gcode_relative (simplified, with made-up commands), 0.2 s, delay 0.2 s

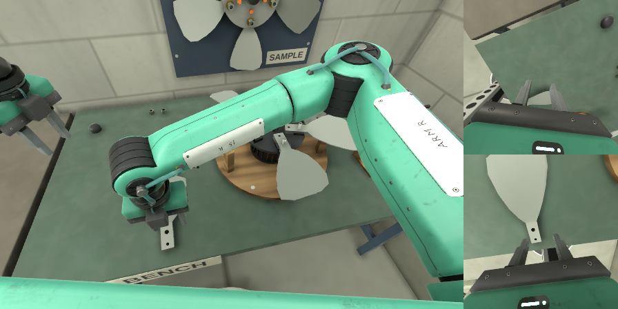R 315 157 66, 0 -1 -100, 28 -96 1, 53. L 423 395 205, 0 0 -100, 97 -25 0, 40. Base. Head 3 50. Camera 131 7 532, 64 3 -77, 5 -100 0

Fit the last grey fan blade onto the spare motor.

T1 G91 G1 X0.0 Y-0.7 Z0.1 A0.1 B0.0 C0.1 S52.6
T2 G91 G1 X0.3 Y-0.9 Z0.2
